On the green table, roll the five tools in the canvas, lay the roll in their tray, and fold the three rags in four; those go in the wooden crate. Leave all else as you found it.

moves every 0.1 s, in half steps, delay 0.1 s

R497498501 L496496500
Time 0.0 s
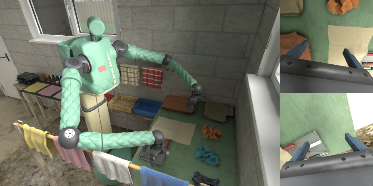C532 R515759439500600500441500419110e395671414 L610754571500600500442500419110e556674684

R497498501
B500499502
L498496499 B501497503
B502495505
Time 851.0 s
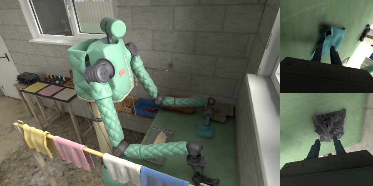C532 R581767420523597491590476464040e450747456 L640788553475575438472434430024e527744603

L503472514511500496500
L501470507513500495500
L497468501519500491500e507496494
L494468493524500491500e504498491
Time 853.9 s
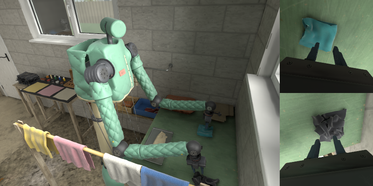C532 R581767420523597491590476464040e450747456 L629778532499600497463497407054e521746596

L493528491
L494526493505500498500
L495526496505500498500
L495526496505500498500
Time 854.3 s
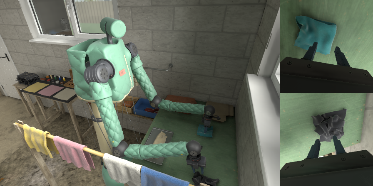C532 R581767420523597491590476464040e450747456 L628784529501600502463502407054e521746595

L496524498
L496522498501500498500
L498522499
L498522499501502498500
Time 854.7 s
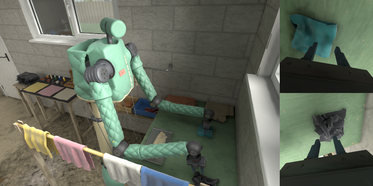C532 R581767420523597491590476464040e450747456 L628789529501600504463504407054e520746595

L497520501
L497520501
L497518501502498501500
L497518501
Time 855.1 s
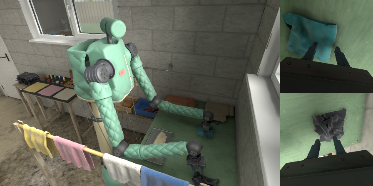C532 R581767420523597491590476464040e450747456 L628794528502600505462505407054e520746595

L499516502501500498500
L498508504
hold
hold
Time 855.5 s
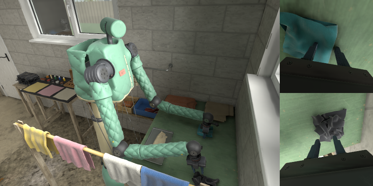C532 R581767420523597491590476464040e450747456 L627798528503600506463506407054e519746595

L499498502
hold
hold
L499498502
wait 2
L502498505500500500492
L504498511
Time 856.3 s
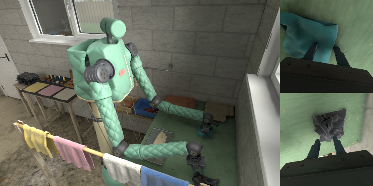C532 R581767420523597491590476464040e450747456 L627798528503600506463506407054e520746595

L504498515500500500492
L504498515500500500492
L504498515500500500492
L504496515500500500492
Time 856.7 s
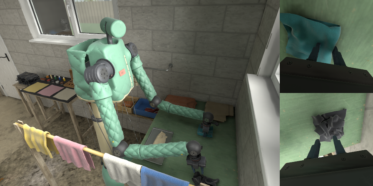C532 R581767420523597491590476464040e450747456 L629798530502600506463506407034e520746596

L503496514500500500492
L503498514500500500492
L502498510498500499492
L500498504498500499492
